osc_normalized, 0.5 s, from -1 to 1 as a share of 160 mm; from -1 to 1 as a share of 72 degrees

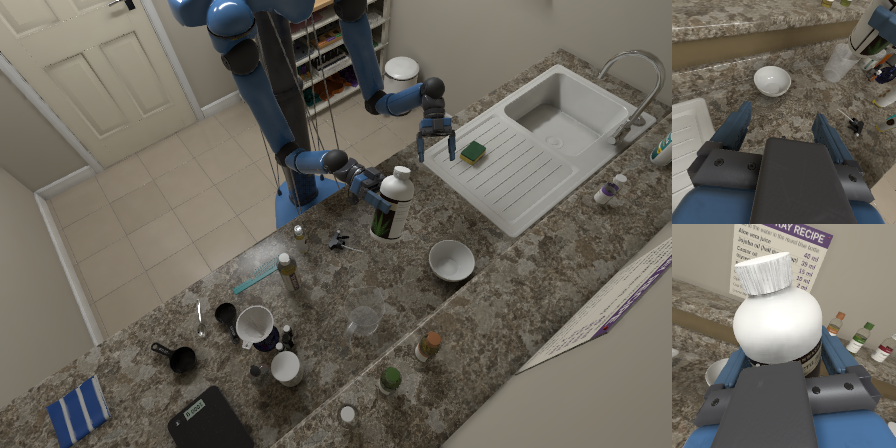R 719 -138 363, 99 16 2, 13 -87 48, 89. L 634 131 273, 71 -50 -50, -58 -82 0, 88. Base. Camera 1103 -590 1215, -43 28 -86, 61 79 -4

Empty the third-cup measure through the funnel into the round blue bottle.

[0.000, 0.000, 0.000, 0.000, 0.000, 0.000, -0.77, 0.000, 0.000, 0.000, 0.000, 0.000, 0.000, -0.88, -0.001, 0.835, 0.000]
